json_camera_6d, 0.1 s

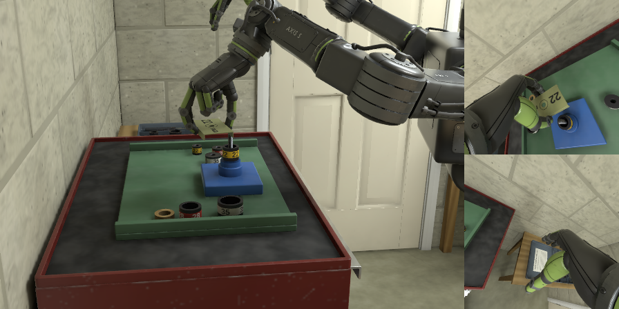R 12 -329 1467, 0 95 32, -99 -5 16, 96, tips 15 -12 123, 21 106 124, 4 106 125, -13 107 122, -28 104 102. L -40 -56 1070, 0 95 33, 95 -10 28, 50, tips 15 -13 124, 24 -78 126, 7 -78 125, -10 -41 57, -22 -41 52. Base. Camera 431, 0 -95 -32
{"right": {"position": [0.012, -0.329, 1.467], "rotation": [-0.168, 0.317, -0.933, -0.986, -0.050, 0.160], "gripper": 0.096, "thumb": [0.015, -0.012, 0.123], "index": [0.021, 0.106, 0.124], "middle": [0.004, 0.106, 0.125], "ring": [-0.013, 0.107, 0.122], "little": [-0.028, 0.104, 0.102]}, "left": {"position": [-0.040, -0.056, 1.070], "rotation": [-0.301, -0.310, 0.902, 0.954, -0.100, 0.284], "gripper": 0.050, "thumb": [0.015, -0.013, 0.124], "index": [0.024, -0.078, 0.126], "middle": [0.007, -0.078, 0.125], "ring": [-0.010, -0.041, 0.057], "little": [-0.022, -0.041, 0.052]}, "base": [0.000, 0.000, 0.000]}

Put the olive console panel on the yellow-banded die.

{"right": {"position": [0.011, -0.329, 1.467], "rotation": [-0.168, 0.317, -0.933, -0.986, -0.049, 0.161], "gripper": 0.096, "thumb": [0.015, -0.012, 0.123], "index": [0.021, 0.106, 0.124], "middle": [0.004, 0.106, 0.125], "ring": [-0.013, 0.107, 0.122], "little": [-0.028, 0.104, 0.102]}, "left": {"position": [-0.031, -0.056, 1.075], "rotation": [-0.319, -0.303, 0.898, 0.948, -0.114, 0.299], "gripper": 0.036, "thumb": [0.017, -0.040, 0.119], "index": [0.022, -0.064, 0.124], "middle": [0.006, -0.066, 0.122], "ring": [-0.010, -0.042, 0.057], "little": [-0.021, -0.041, 0.051]}, "base": [0.000, 0.000, 0.000]}
